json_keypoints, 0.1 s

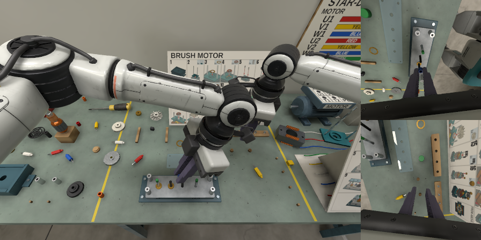R 471 -221 102, 0 0 -100, 97 -26 0, 28. L 323 0 104, -11 37 -92, -96 -27 1, 12. Base. Head 0 48. Camera 149 -1 529, 67 0 -74, 0 -100 0
{"right": {"points": [470.6, -220.8, 221.9, 447.2, -214.5, 101.9, 494.0, -227.1, 101.9]}, "left": {"points": [335.8, -44.8, 214.3, 307.2, -4.7, 103.7, 338.3, 4.0, 103.5]}, "base": [0.0, 0.0, 0.000], "head": [0.000, 0.839]}

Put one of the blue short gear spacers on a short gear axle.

{"right": {"points": [470.6, -220.0, 221.9, 447.3, -213.8, 101.9, 494.1, -226.5, 101.9]}, "left": {"points": [333.6, -51.1, 198.5, 312.2, -10.1, 87.3, 331.6, -4.9, 87.3]}, "base": [-0.2, 0.0, 0.000]}
